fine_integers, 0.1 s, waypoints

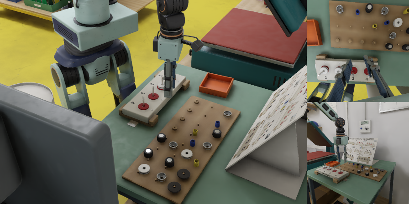R 501 -16 111, -1 0 -100, 63 -78 0, 40. Base. Camera 1208 -640 771, -62 49 -61, 63 78 -1
50085,-1610,11126,-29597,-10502,154,4035,0,0,0

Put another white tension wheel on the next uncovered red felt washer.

58967,-6237,10983,-29895,-9792,36,4035,52,-29,0
